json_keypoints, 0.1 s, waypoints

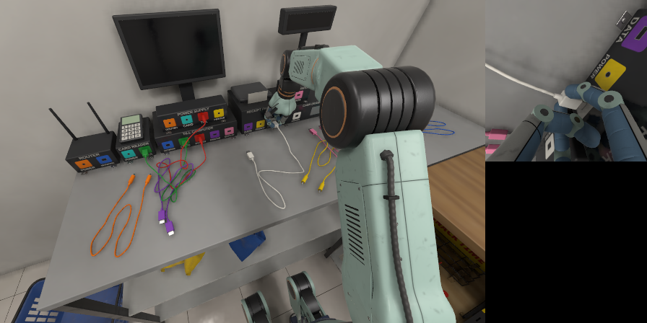R 626 -164 41, 22 -2 -97, 97 -1 22, 21, tips 0 29 102, 14 -1 145, -14 -1 145. Base. Head -21 47. Camera 90 182 490, 64 -24 -73, -35 -94 0
{"arm": {"points": [599.3, -162.0, 158.0, 605.9, -163.8, 36.5, 646.3, -164.1, 45.7], "thumb": [0.0, 28.5, 102.1], "index": [13.7, -0.6, 144.5], "middle": [-13.9, -0.6, 144.5]}, "base": [0.0, 0.0, 0.000], "head": [-0.360, 0.820]}

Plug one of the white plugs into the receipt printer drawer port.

{"arm": {"points": [601.7, -162.5, 157.7, 611.0, -164.0, 36.4, 650.6, -164.3, 46.3], "index": [-13.2, -1.7, 129.5], "middle": [12.9, -2.6, 129.7]}, "base": [0.0, -0.2, 0.000], "head": [-0.349, 0.820]}
